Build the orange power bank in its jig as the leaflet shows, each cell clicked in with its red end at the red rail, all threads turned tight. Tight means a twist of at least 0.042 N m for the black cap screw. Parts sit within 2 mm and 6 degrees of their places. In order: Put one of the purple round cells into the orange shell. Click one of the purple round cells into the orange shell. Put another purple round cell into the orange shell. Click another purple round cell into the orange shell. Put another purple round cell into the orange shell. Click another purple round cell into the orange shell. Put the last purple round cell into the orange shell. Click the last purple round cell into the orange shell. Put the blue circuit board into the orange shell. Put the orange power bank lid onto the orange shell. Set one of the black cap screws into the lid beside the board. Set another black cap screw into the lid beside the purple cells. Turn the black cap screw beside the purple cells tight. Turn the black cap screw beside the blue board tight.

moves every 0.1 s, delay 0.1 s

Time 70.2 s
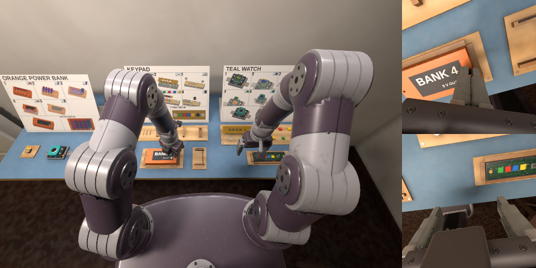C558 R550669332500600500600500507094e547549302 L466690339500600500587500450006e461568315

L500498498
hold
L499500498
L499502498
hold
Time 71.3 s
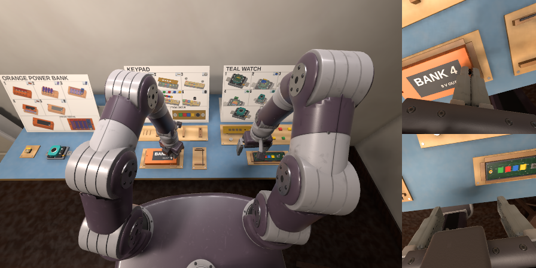C558 R550669332500600500600500507094e547549302 L466691338500600500587500450006e462569316

L500501499
hold
hold
L499500499500524500500
L499500500500548500500
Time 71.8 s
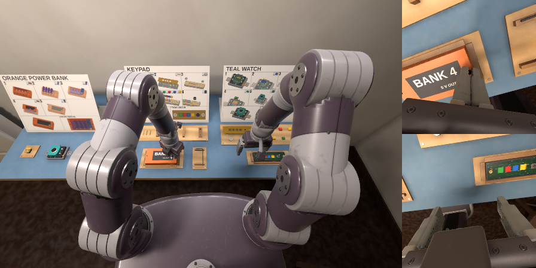C558 R550669332500600500600500507094e547549302 L466692338500600500584500446006e462569316

L499500500500556500500
L499500501500557500500
L500500500500557501500
L500500500501557501500
L501500500500557500500
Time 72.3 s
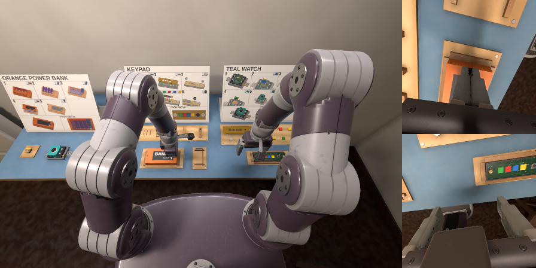C558 R550669332500600500600500507094e547549302 L466692339500600500493500400006e461569316

L501500500499557500500
L501500500500557500500
L501500500500557500500
L501500499500557501500
L501500499500557501500
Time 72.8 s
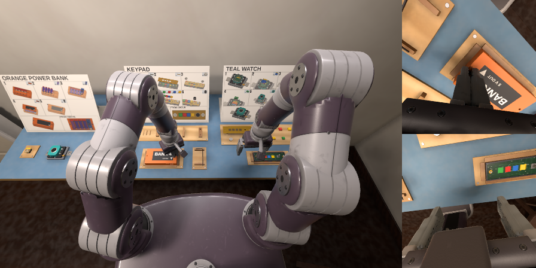C558 R550669332500600500600500507094e547549302 L466692340500600500409500459006e461570316

L501500498500557500500
L501500498500558500500
L501500497500557501500
L501500497500557501500
L500500497500557501500
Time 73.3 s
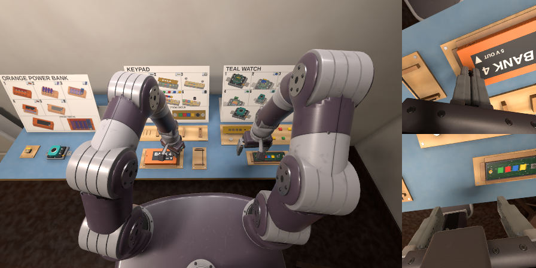C558 R550669332500600500600500507094e547549302 L467692340500600500421500562006e462570316

L500500497500557500500
L500500497500557500500
L499500497500557501500
L499500497500557501500
L499500498500557500500
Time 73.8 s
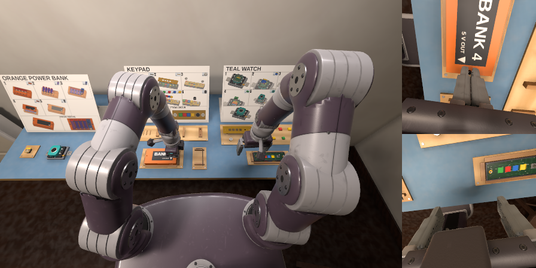C558 R550669332500600500600500507094e547549302 L468692339500600500518500598006e462570315

L498500498501557500500
Re500500499 L498500499501557500500e500499503
L498500499501557501500
L498500499501553501500
L499500499500533500500
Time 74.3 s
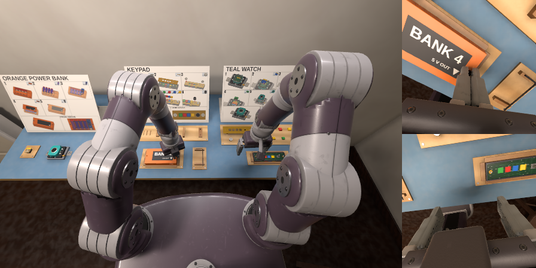C558 R550670332500600500600500507094e547549302 L467692338500600500595500531006e462570316

L499500499500512500500
hold
hold
L500500499500500500512
hold
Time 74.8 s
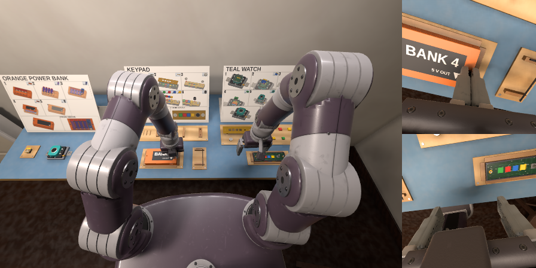C558 R550670332500600500600500507094e547549302 L467692338500600500599500512008e462569316

hold
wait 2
L499495500
L500491500
L501487502
L504484505500497500500
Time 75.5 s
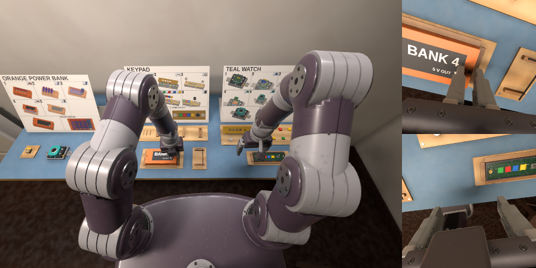C558 R550670332500600500600500507094e547549302 L467691338500600500599500512018e462568315

L509483512499483500500
L514484520500468500510
L516489524500456499500
L518493526500449499500
L519496527500446499500
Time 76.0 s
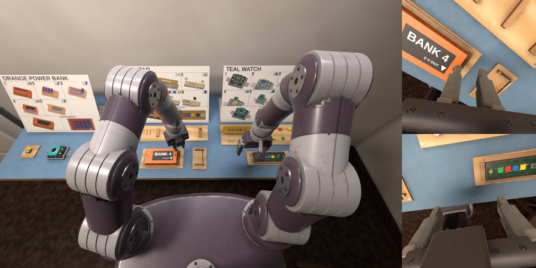C558 R550670332500600500600500507094e547549302 L472683347500600500585500552028e464565314

L518498527500445500500
L518501526500446500500
L518502526500446499500
L518503527501445499500
L518504527501445499500
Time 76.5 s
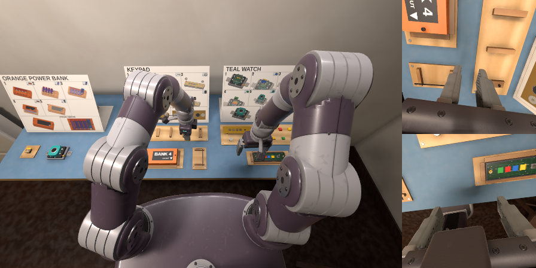C558 R550670332500600500600500507094e547549302 L482682362500600499499501600028e469573319

L518506526500445499500
L518507526500446499500
L518509525501446500500
L516511523501447500500
L512512517501454499500
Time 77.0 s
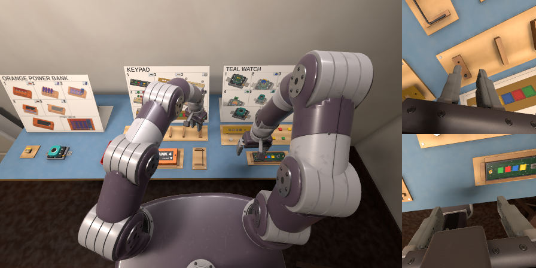C558 R550670332500600500600500507094e547549302 L492686377499600499413500550028e474586326

L507512510501465499500
L502507504501481499500
L500501501501494499500
hold
hold
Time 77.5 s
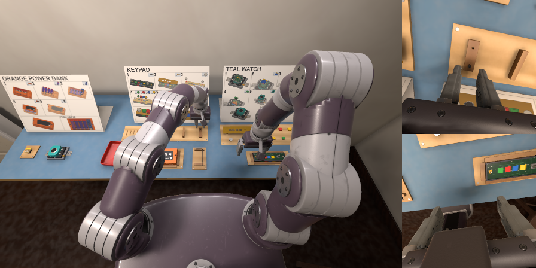C558 R550670332500600500600500507094e547549302 L496691382500600500400500499028e476595328

L499506500500500500490
L499512500
L499512499
L500509499
L500506499
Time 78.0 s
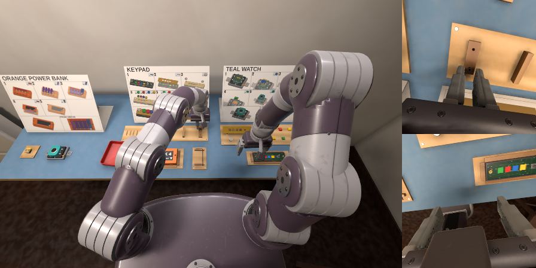C558 R550670332500600500600500507094e547549302 L496695383500600500400500499018e476599329

L499503499
hold
hold
hold
L500499499500500500482
hold
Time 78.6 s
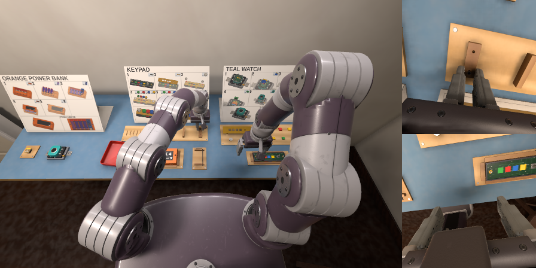C558 R550670332500600500600500507094e547549302 L496697382500600500400500499018e476601329

hold
hold
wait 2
L499493499
L498488498500497500500
L492483495500484500500
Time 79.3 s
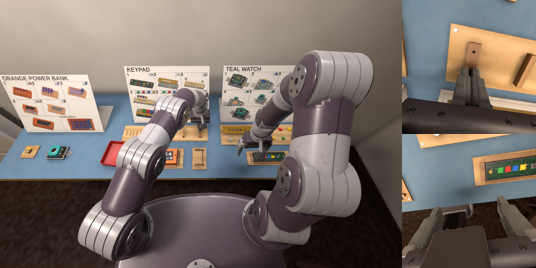C558 R550670332500600500600500507094e547549302 L496696382500600500400500499006e476600329

L484481489500469500500
L472482481500457499500
L462485474500449499500
L457488470499446500500
L456491469498446500500
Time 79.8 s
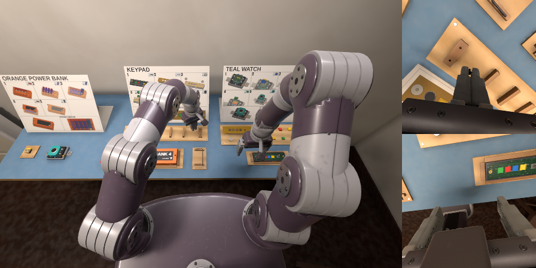C558 R550670332500600499600500507094e547549302 L485688375501600501420501440006e470584325

L456494470499446500500
L456495470499445500500
L455496469499445500500
L455497469499446500500
L456499469499446501500
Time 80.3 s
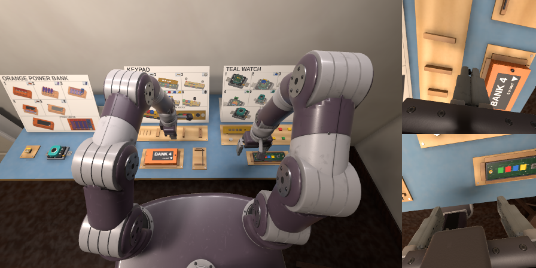C558 R550670332500600500600500507094e547549302 L462685359501600501510501401006e456570319

L456500469499445501500
L455502469499446500500
L457504471499447500500
L466506477499455501500
L477507483500466501500
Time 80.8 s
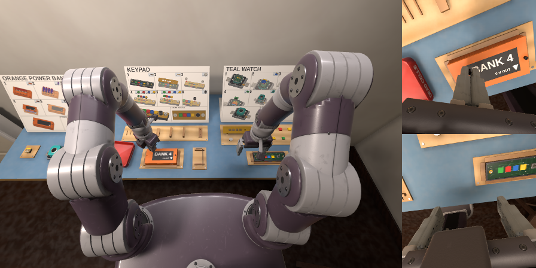C558 R550670332500600500600500507094e548549302 L438686342501600500590499457006e441565313

L488504491500480501500
hold
hold
hold
hold
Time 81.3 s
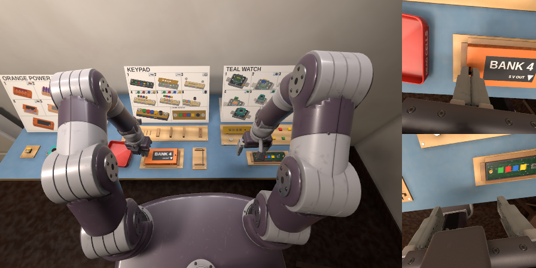C558 R550670332500600500600500507094e547549302 L432688338500600500599500489006e437566313

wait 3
L501504498
L501508497
L500507498
L500504499
hold
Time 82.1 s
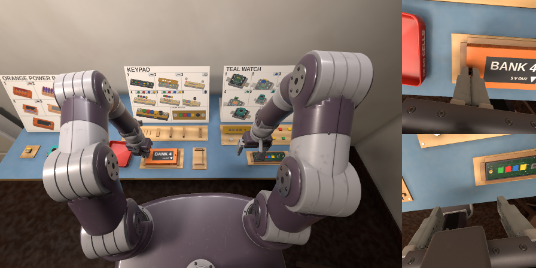C558 R550670332500600500600500507094e547549302 L432690338500600500599500489006e437568314

hold
hold
L500501500
L500503500
L500503500
L500502499
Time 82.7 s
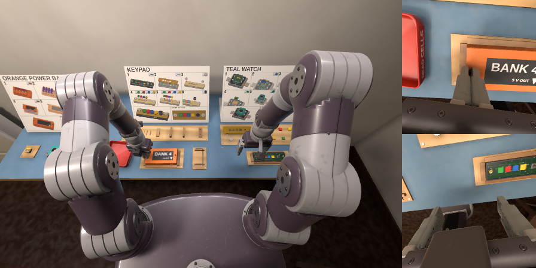C558 R550670332500600500600500507094e547549302 L432692338500600500599500489006e437569315

hold
hold
L499501499500524500500
L498501499500548500500
L498501500500557501500
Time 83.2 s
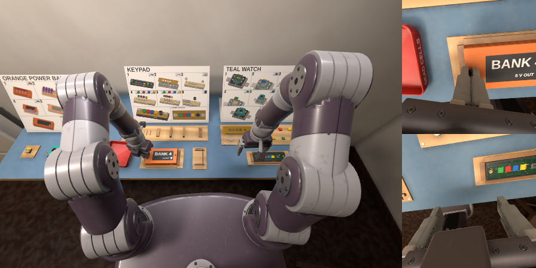C558 R550670332500600500600500507094e547549302 L432692338500600500594500465006e437570315

L499501500500558501500
L499501500500558500500
L499501500500558500500
L500501500500557501500
L500500500500557501500
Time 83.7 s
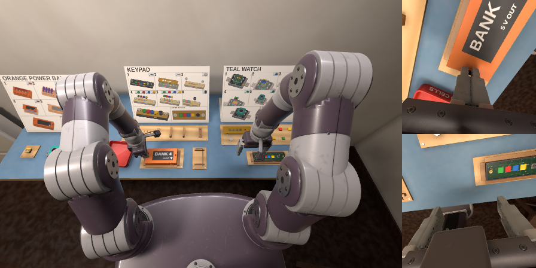C558 R550670332500600500600500507094e547549302 L431692339500600500513500401006e436570315

L501501500500558500500
L501501500499558500500
L501501500500557501500
L501501499500557501500
L501500499500557501500
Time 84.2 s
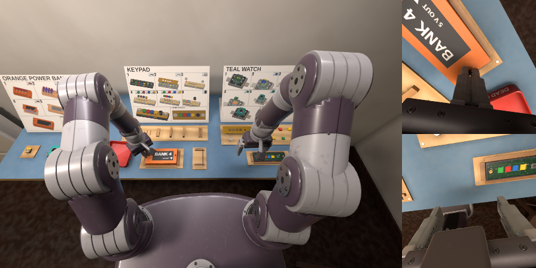C558 R550670332500600500600500507094e547549302 L432692340500600501418500442006e437570315

L501501499499557500500
L501500498499557500500
L501500498500557501500
L502500498501557501500
L501500497500558500500
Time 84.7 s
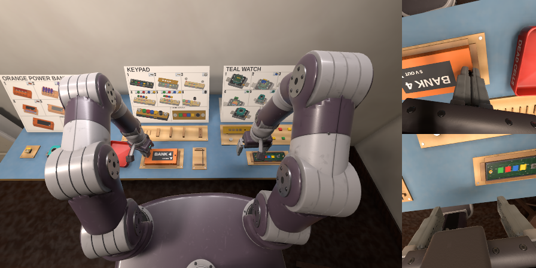C558 R550670332500600500600500507094e547549302 L433692340500600500411500545006e437570315

L501500497500557500500
L501500497500557501500
L500500497500557501500
L500500497500557501500
L499500497500557500500
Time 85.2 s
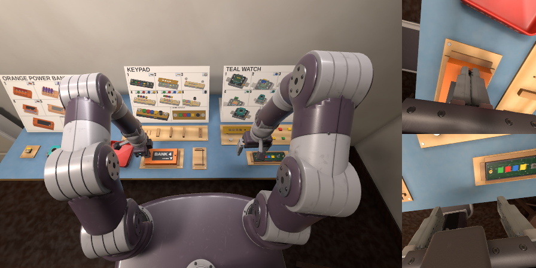C558 R550670332500600500600500507094e547549302 L433692339500600500499500600006e438570315

L499500498500557500500
L499500498500557501500
L499500498501553501500
L499500499500533500500
L499500499500511500500
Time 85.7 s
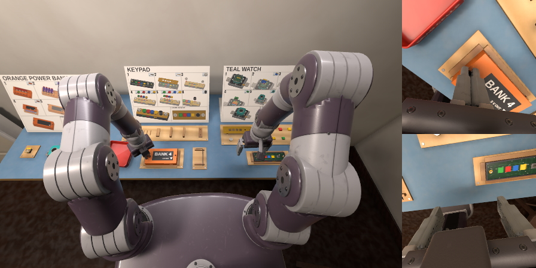C558 R550670332500600500600500507094e547549302 L433692338500600500584500554006e438570314

hold
L500500499500500500500
hold
hold
L500500499500500500510
hold
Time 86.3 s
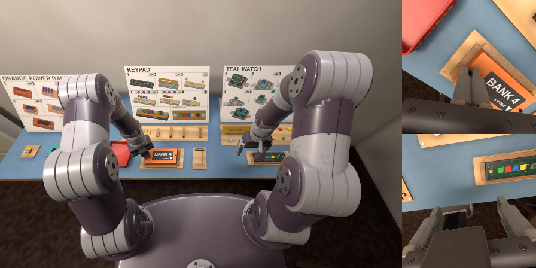C558 R550670332500600500600500507094e547549302 L433692338500600500587500550006e438570314

hold
hold
L500499500500496500500
L500499500500476500500
L500499500500454500500
L500499499500444500500
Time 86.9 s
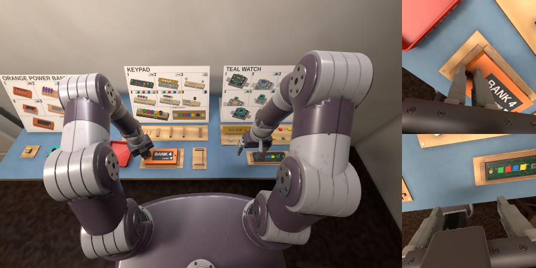C558 R550670332500600500600500507094e547549302 L433692338500600500578500563016e438570314

L500499499500443499500
L499499500500443499500
L499499500500443500500
L500499499500443500500
L500499499500443500500
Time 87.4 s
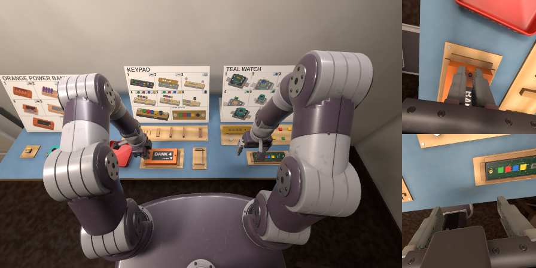C558 R550670332500600500600500507094e548549302 L433692338500600500482500598016e437570314

L500499500500443500500
L500499500500443500500
L499499500500443499500
L499499500500443499500
L500499499500443499500
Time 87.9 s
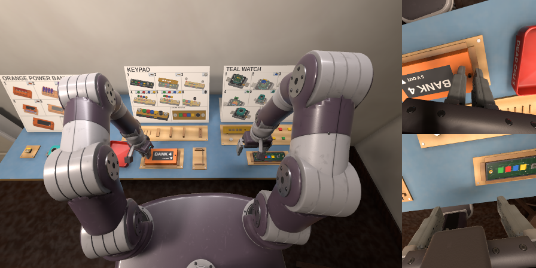C558 R550670332500600500600500507094e547549302 L432692338500600500405500530016e437570314

L500499499500443500500
L500499500500443500500
L500499500500443500500
L500499499500443499500
L500499499501443499500
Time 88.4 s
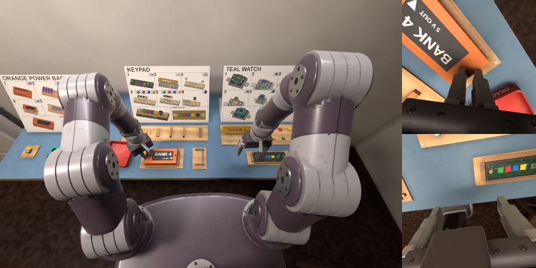C558 R550670332500600500600500507094e547549302 L432692339500600500429500430016e437570315

L500499499500443500500
L500499499500443500500
L500499500500443500500
L500499500500443500500
L501499499501443500500
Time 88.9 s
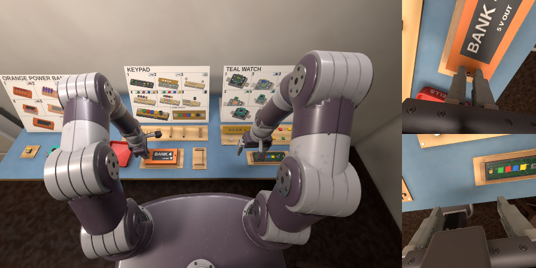C558 R550670332500600500600500507094e547549302 L432692339500600500529500404016e437570315

L501500499501443500500
L500499499500443499500
L500499499500447499500
L500499500500467500500
L500499499500489500485
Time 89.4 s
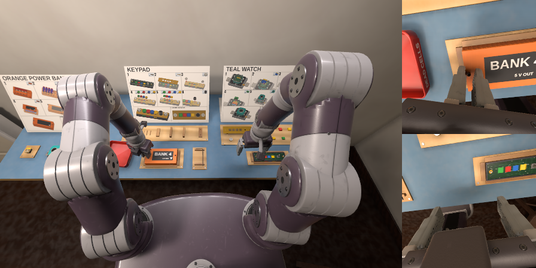C558 R550670332500600500600500507094e547549302 L432692339501600500598499479016e437570315

L500499499
hold
hold
L500499499500504500500
L500499499500524501500
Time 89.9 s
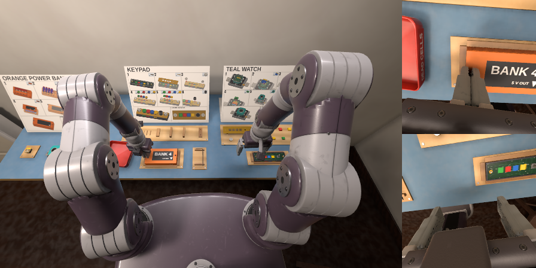C558 R550670332500600500600500507094e547549302 L432692339501600500599499488006e437570315

L500500499500545501500
L500500499500555500500
L500500499500557500500
L500500499500557500500
L500499499500557500500
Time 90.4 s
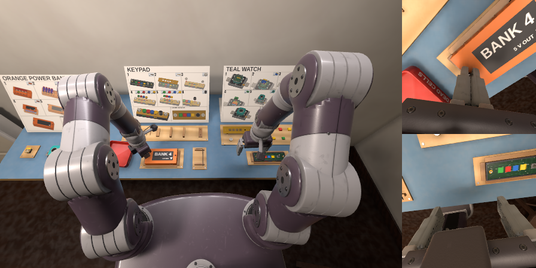C558 R550670332500600500600500507094e547549302 L432692339500600500553500415006e437570315

L500500499500557500500
L500500499500557500500
L500500499500557500500
L500500499500557501500
L500500499500557501500
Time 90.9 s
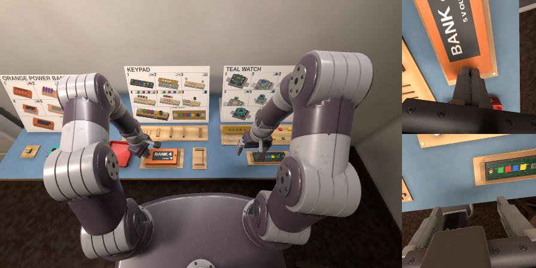C558 R550670332500600500600500507094e547549302 L432692339501600500450500414006e437570315

L500500499500557500500
L500500499500557500500
L500500499500557501500
L500500499500557501500
L500500499500557501500
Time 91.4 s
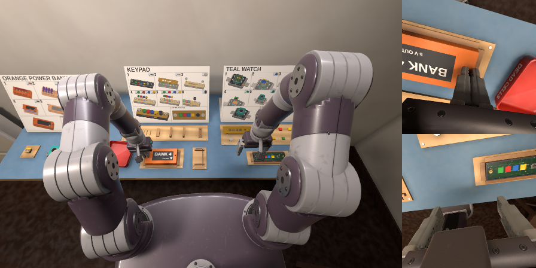C558 R550670332500600500600500507094e547549302 L432692339500600500400500504006e437570314

L500500499500557500500
L500499499500557500500
L500499499500557501500
L499500499501557501500
L500499499501557500500
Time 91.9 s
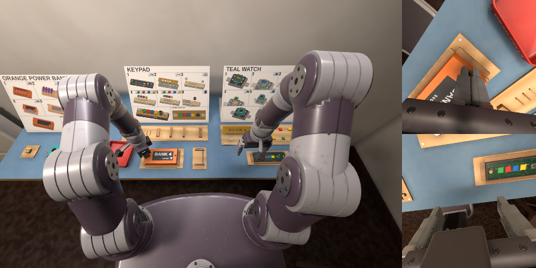C558 R550670332500600500600500507094e547549302 L432692339500600500457500590006e437570314

L500499499500557501500
L500500499500557501500
L500500499500557500500
L500499499500557500500
L500499499501553500500
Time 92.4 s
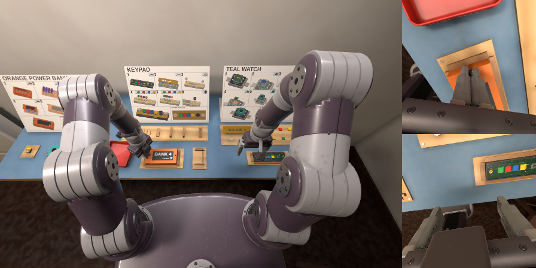C558 R550670332500600500600500507094e547549302 L432692339500600500560500580006e437570314

L500499499501533500500
hold
L500499499500502500500
hold
hold
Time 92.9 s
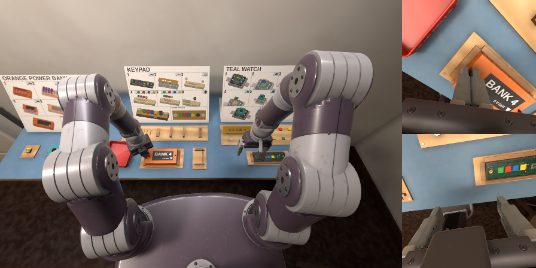C558 R550670332500600500600500507094e548549302 L432692338500600500587500550006e437570314

L500499499500500500510
hold
hold
hold
L500500500500496500500
L500500500500475500500
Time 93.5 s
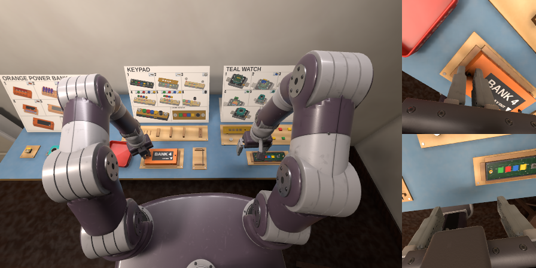C558 R550670332500600500600500507094e547549302 L432692338501600500587500550016e437570314

L500499499500454500500
L500499498500445500500
L500499499500443500500
L500499499500443500500
L500499499500443499500
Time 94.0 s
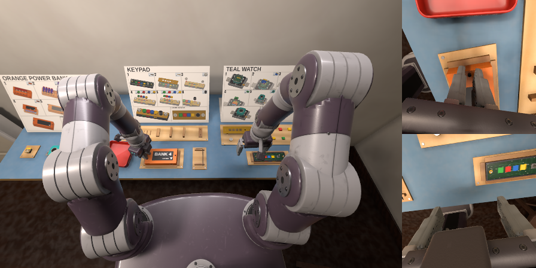C558 R550670332500600500600500507094e547549302 L432692338500600500525500597016e437570314

L500499499500443499500
L500499499500443500500
L500500499500443500500
L500500499500443499500
L500499499500443499500
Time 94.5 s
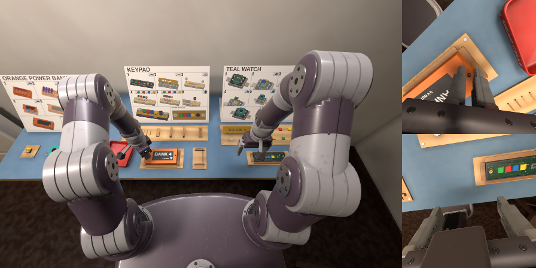C558 R550670332500600500600500507094e548549302 L432692338500600500426500568016e437570314

L500499499500443500500
L500499499500443500500
L501499499500443499500
L501499499500443499500
L500499500500443499500
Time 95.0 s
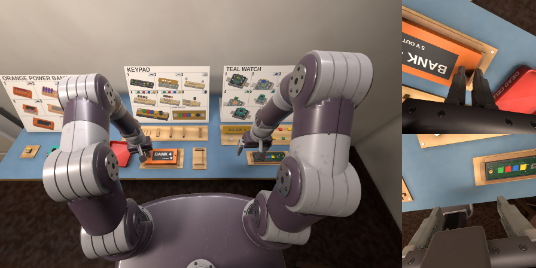C558 R550670332500600500600500507094e547549302 L432692338500600500406500466016e437570314

L500499500500443499500
L500499499500443500500
L500500499500443500500
L500500499500443500500
L500499499500443499500
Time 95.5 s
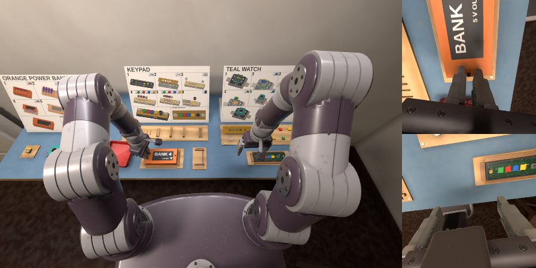C558 R550670332500600500600500507094e547549302 L432692339500600500486500401016e437570314

L500499499501443499500
L500499499500443500500
L500499499500443500500
L500499499500443500500
L500499499500447500500
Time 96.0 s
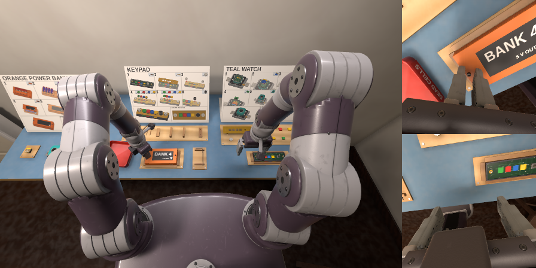C558 R550670332500600500600500507094e548549302 L432692339500600500581500441016e437570315

L500499499500467500500
L500499499500489500484
hold
hold
hold
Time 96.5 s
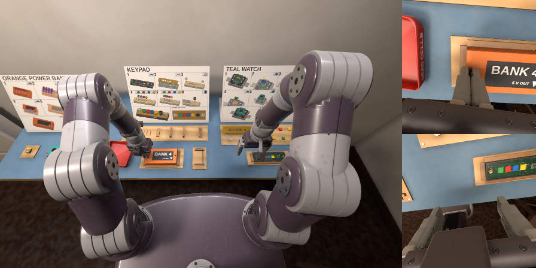C558 R550670332500600500600500507094e547549302 L432692338500600500599500489006e437570315

L500500500500504500500
L500500500501524500500
L500500499501545500500
L500500499500555501500
L500500499500557501500
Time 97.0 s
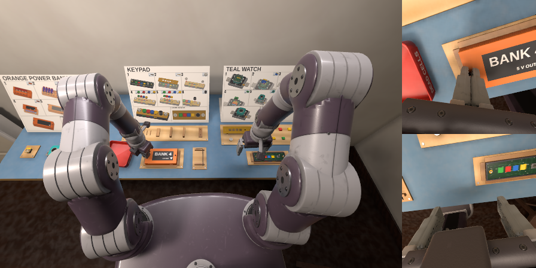C558 R550670332500600500600500507094e548549302 L432692339500600500584500445006e437570314

L501500499500557500500
L501500499500557500500
L500500499500557500500
L500500498500557500500
L500500498500557501500
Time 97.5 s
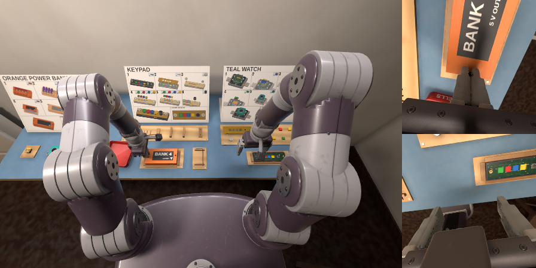C558 R550670332500600500600500507094e547549302 L432692339500600501491501400006e437570314

L500500498499557501500
L500500498499557501500
L500500498500557500500
L500500498500558500500
L500500498499557501500
